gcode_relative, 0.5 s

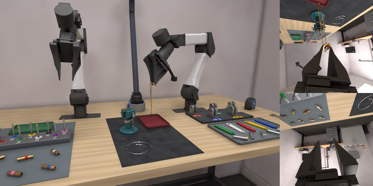R 330 -299 1055, 65 0 -76, -8 99 -7, 39. L 235 39 1015, 50 -62 -61, 86 42 28, 20. Camera 984 -165 1132, -96 18 -21, 18 98 0

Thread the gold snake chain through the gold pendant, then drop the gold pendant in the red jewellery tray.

T2 G91 G1 X-28.4 Y8.3 Z-33.3 A3.5 B13.3 C4.3 S16.8
